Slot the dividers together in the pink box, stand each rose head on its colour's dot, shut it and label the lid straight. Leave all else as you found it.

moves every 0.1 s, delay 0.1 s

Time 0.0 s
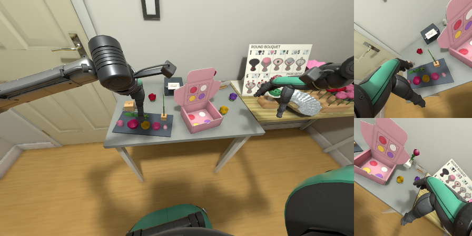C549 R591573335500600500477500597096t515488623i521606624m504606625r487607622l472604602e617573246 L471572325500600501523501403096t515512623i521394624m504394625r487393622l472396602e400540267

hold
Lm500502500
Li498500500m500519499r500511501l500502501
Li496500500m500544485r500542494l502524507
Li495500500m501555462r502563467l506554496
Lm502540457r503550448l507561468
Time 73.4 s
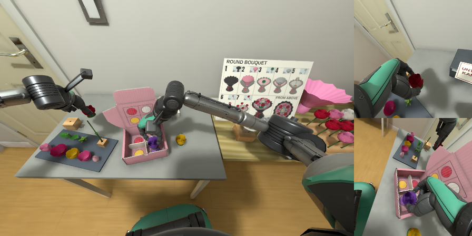C549 R481600309513598484407517533017t515524624i515568626m506543572r490540564l479539558e579570297 L410588336507597525579510439024t515480625i515426626m507456574r490460566l479461560e381522239

hold
hold
hold
hold
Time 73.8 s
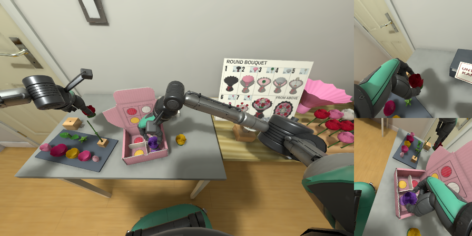C549 R482600309513598484407517533017t515524624i515568626m506543572r490540564l479539558e579570297 L410588336507597525579510439024t515480625i515426626m507456574r490460566l479461560e381522239

hold
hold
R500507501 Lt500498500i500502500
R500514501 Lt500494499i500506499m500500499r500500498l500500499
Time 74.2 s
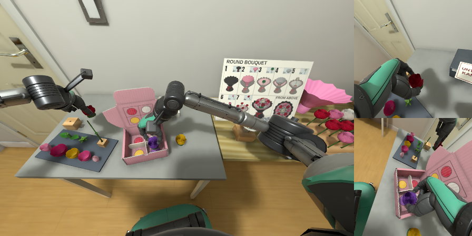C549 R481600309513598484407517533017t515524624i515568626m506543572r490540564l479539558e579570297 L410588336507597525579510439024t515480625i515427626m507456574r490460566l479461560e381522239

R500519501 Lm500500497r500500497l500500497
R500519501 Lt500495499i500506499
R500517500 Lm500500497r500500497l501500497
R500514499 Lt500497500m500500497l500499498
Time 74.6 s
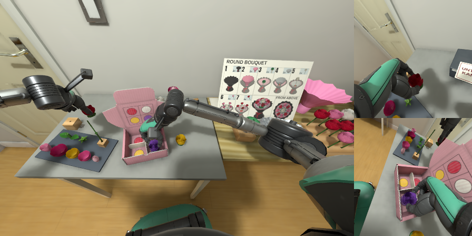C549 R481608310513598484407517533017t515524624i515568626m506543572r490540564l479539558e580572295 L410588336507597525579510439017t515476624i515432625m507456571r491460564l478461557e381522239

R500510500 Lt500497500r499499498
R500508500 Lt500496500i501503500
R500504500
hold
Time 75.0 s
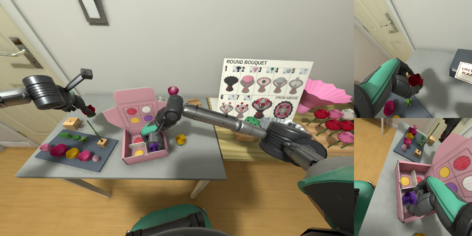C549 R481612310513598484407518533017t515524624i515568626m506543572r490540564l479539558e580574294 L410588336507597525579510439015t515474624i516433625m507456568r490459561l478460555e381522239

hold
Ri500498500m500500501l500500501 Li500502500m500500501
Rt500499500i500501500r500500501 Lt500499500m500500502r500500501l501501501
Rt500496500i500504500m500500501 Lr500500502l501501502
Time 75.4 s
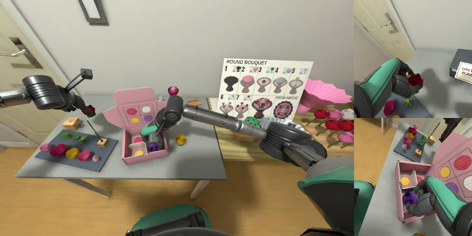C549 R481612310513598484407517533017t515524624i515569626m506543573r490540564l479539558e580574294 L410588336507597525579510439015t515474624i516433626m507456569r490459561l478460555e381522239

Rt500494500i500507499m500500501r500500501l500500501 Lt500498500m499500502
Rt500495500 Lm499500502
Rt500496500i500504500 Lr500500501l500500501
Rt500498500i500501500
